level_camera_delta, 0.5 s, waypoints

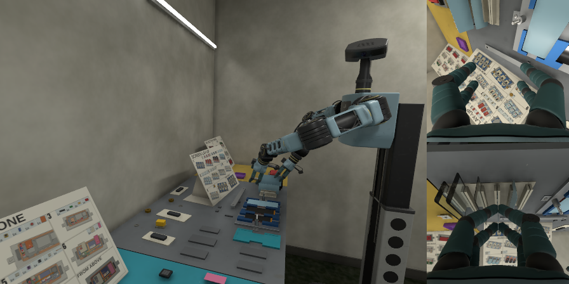R 413 423 1389, -54 83 14, -31 -3 -95, 0, tips 19 -6 131, 19 6 131, -19 7 130, -19 -5 131. L 231 351 1206, -15 72 68, -23 64 -73, 72, tips 18 45 131, 19 -44 131, -19 -44 131, -19 44 131. Base. Camera 521, 0 15 99, 100 -2 0

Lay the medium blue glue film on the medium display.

R458447447468500511501t500508496i500488494m500489494r500512494 L500500500500500500499t500500500i500501500m500500500r500501500 B500500500
